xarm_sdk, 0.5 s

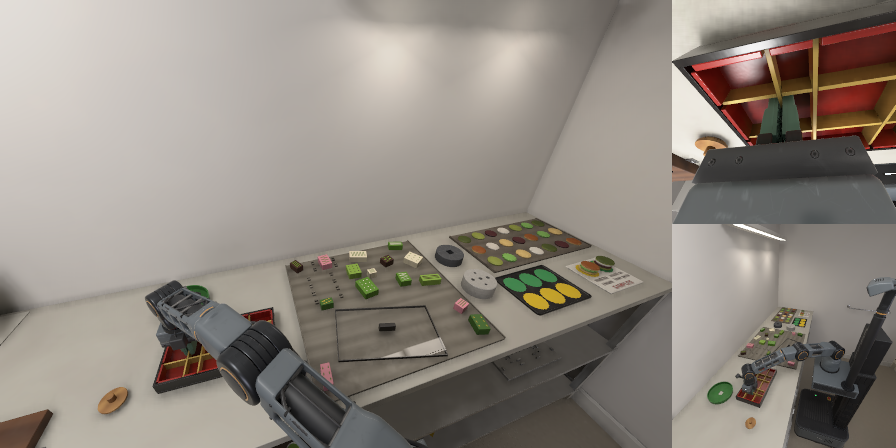R 565 394 29, 0 1 -100, -4 -100 -1, 3. Base. Head -18 31. Camera 25 138 691, 81 -27 -51, -31 -95 0
arm.set_servo_cartesian([565.3, 393.6, 29.1, -179.6, 0.0, -2.6])
arm.set_gripper_position(25)
base.move(0.0, 0.0, 0.0)
head.move(-18.2, 30.9)

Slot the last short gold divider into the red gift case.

arm.set_servo_cartesian([565.4, 393.7, 27.8, -179.6, 0.1, -2.7])
arm.set_gripper_position(161)
base.move(0.1, 0.0, 0.0)
